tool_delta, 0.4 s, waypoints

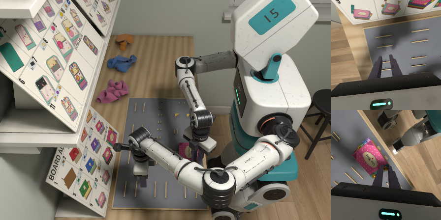R 139 1003 694, 0 100 0, 70 0 -71, 17. L -77 980 584, 0 100 0, 2 0 100, 27. Base. Camera 1863, 0 71 70, 100 -1 0

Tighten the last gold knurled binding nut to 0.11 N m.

R499500500500499610483 L500500500 B500500500
